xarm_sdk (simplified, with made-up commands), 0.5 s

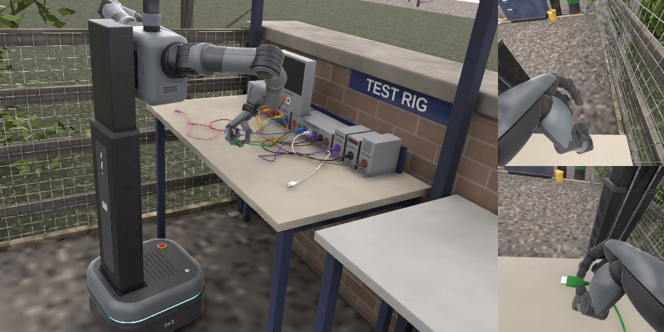R 256 -298 908, -13 -44 -89, -86 50 -12, 4, tips 16 30 108, 25 56 110, 6 45 63, -14 43 56. L 280 440 988, 5 47 -88, 97 19 16, 18, tips 17 -22 108, 26 -70 109, 6 -44 75, -13 -40 67. Base. Camera -771 -1588 1568, 59 70 -41, 78 -62 7
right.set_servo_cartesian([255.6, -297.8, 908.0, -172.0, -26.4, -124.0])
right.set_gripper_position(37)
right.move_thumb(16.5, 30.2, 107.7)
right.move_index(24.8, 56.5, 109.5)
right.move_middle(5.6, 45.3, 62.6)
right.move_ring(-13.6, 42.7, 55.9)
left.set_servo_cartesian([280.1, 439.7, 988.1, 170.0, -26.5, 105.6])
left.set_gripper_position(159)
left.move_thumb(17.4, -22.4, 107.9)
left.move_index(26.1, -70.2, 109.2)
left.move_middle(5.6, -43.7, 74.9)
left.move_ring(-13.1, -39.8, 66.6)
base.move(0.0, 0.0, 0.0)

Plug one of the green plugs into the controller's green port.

right.set_servo_cartesian([297.0, -303.5, 916.8, -171.8, -26.8, -91.3])
right.set_gripper_position(0)
right.move_thumb(18.4, 40.2, 103.7)
right.move_index(23.8, 46.5, 103.5)
right.move_middle(5.6, 45.3, 63.4)
right.move_ring(-13.6, 42.7, 56.7)
left.set_servo_cartesian([280.2, 439.6, 988.1, 170.0, -26.5, 105.6])
left.set_gripper_position(161)
left.move_thumb(17.6, -22.0, 107.8)
left.move_index(26.6, -70.2, 109.1)
left.move_middle(5.6, -43.3, 74.7)
left.move_ring(-13.3, -39.7, 66.3)
base.move(0.2, 0.0, 0.0)
